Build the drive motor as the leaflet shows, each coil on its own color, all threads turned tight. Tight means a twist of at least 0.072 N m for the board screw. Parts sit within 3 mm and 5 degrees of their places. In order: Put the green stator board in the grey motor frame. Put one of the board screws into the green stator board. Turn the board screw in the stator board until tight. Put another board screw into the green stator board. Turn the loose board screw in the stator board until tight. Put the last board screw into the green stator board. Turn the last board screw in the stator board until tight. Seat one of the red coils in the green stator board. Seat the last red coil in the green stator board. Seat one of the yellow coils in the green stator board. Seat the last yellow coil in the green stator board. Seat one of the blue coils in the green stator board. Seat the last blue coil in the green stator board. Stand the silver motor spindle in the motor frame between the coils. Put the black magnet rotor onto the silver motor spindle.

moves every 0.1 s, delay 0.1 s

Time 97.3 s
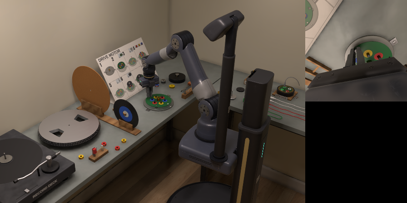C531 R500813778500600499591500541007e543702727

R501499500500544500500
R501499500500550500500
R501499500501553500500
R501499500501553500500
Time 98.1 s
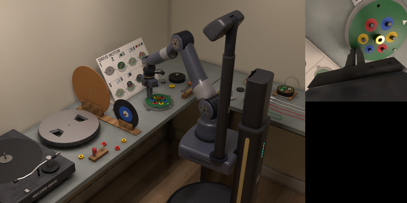C531 R500813778500600500550500413007e543702727

R501499500500554500500
R501499500500554500500
R501499500501554500500
R501499500501554500500
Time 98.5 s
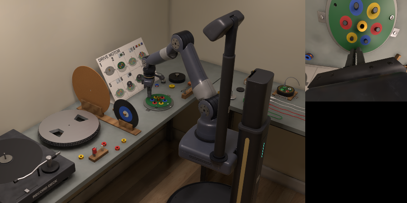C531 R500813778500600500472500404007e544702727

R501499500500553500500
R501499500500554500500
R501499500500555500500
R501499500500551500500
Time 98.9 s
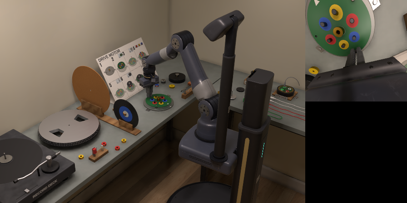C531 R500813778500600500412500453007e543702727

R501499500500485500500
R501499499500463500500
hold
hold
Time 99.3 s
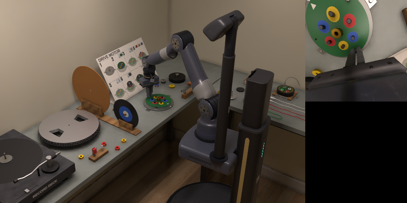C531 R500813778500600500414500450007e544702727

hold
R501499499500521500500
R501499499500542500500
R501499500500550500500
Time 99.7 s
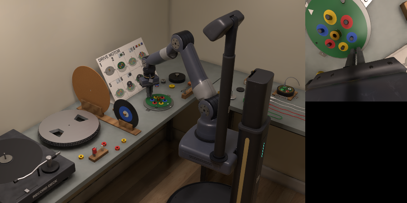C531 R500813778500600500405500468008e544702727

R501500500500547500500
R501500500500533500500
R501500500500520500500
R501500500500526500500
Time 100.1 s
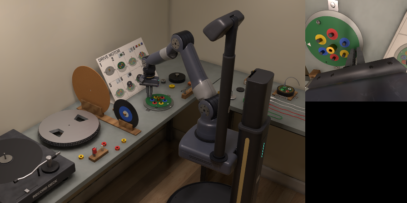C531 R500813778500600500403500525007e543702727

R501500500501541500500
R501500500501548500500
R501500499500546500500
R500500499500531500500
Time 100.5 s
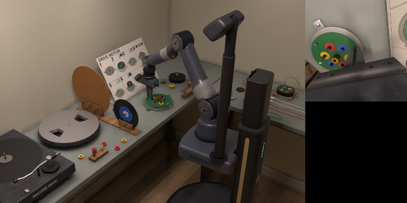C531 R500813778500600500433500574007e544702727

hold
hold
R501500500
R501500500500500500510
hold
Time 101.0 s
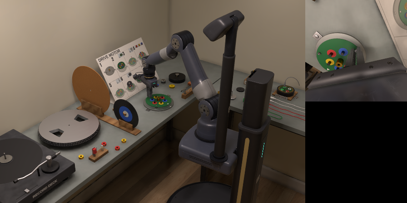C531 R500813778500600500448500585007e543702727

hold
hold
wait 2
R500493499
R501485500
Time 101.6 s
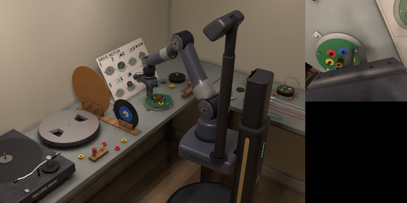C531 R500813778500600500448500585017e543702727

R504473501
R510463502500499500503
R523462504500496500500
R536468507500494500500
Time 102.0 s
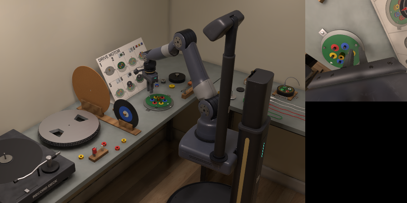C531 R502803778500600500447500585020e547698723

R545481509500493500500
R549492510499493500500
R551497511499492500500
R553499511500492500500
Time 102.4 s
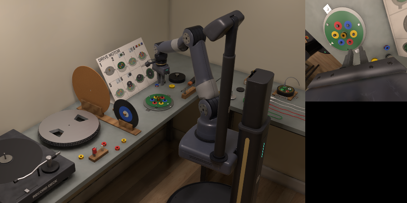C531 R520794782500600500439500579020e558692720

R553500511500492499500
R552500511500492499500
R551501511500492500500
R547504510500493500500
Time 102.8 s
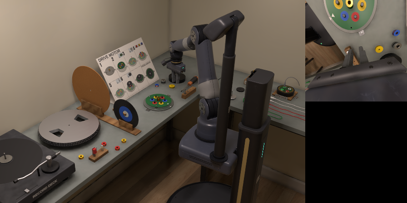C531 R543793787500600500430500571020e568690720

R536514508500495499500
R525524505500496499500
R513525502
R504517501
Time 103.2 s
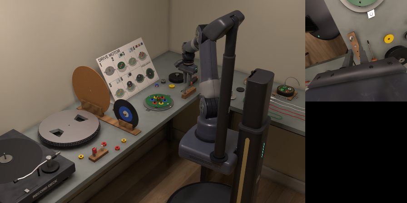C531 R559799790500600499424500565020e573691724

R500508500
hold
hold
hold
